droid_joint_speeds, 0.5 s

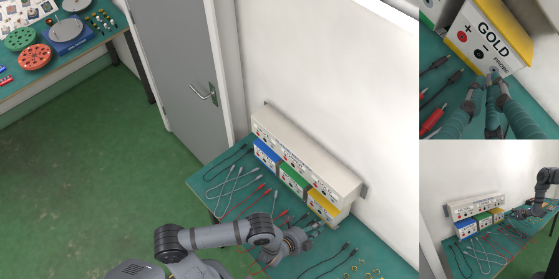R joints 0 121 81 100 126 74 -110, 63 -536 862, 4 -88 -47, 0 -47 88, 14. Torso joints 847. Base. Camera -430 100 2564, 53 -27 -80, -60 -79 -14

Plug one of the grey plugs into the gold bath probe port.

[0.05, -0.07, 0.01, -0.05, 0.03, -0.05, 0.05, 1.00, 0.000, 0.000, 0.000, 0.000]
